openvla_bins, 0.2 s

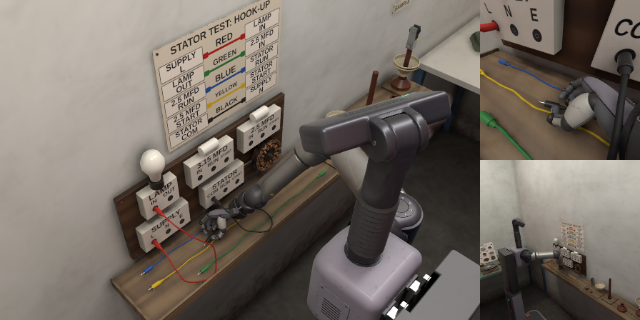R -94 234 1451, -35 93 10, -76 -34 55, 8, tips 15 25 90, 15 54 92, 5 36 62, -8 33 55. Base. Camera 1181, -1 -72 -70

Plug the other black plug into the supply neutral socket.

127 127 129 133 131 125 25 128 128 128 128 128 128 128 128 128 127 129 129 128 128 128
